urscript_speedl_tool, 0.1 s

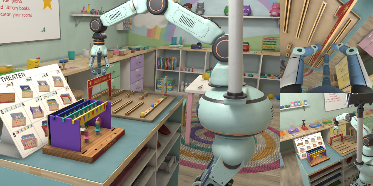R -216 288 1557, 0 100 1, -93 0 36, 31, tips 0 -24 146, 20 11 147, -20 12 147. Base. Camera 476, 1 25 97, 100 -2 0

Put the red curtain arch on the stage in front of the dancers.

speedl(in_tool([0.000, -0.001, 0.080, 0.00, 0.00, 0.00]), a=5)
rq_move(215)
set_thumb([0.000, 0.000, 0.000])
set_index([0.000, 0.000, 0.000])
set_middle([0.000, 0.000, 0.000])
set_base([0.000, 0.000, 0.00])
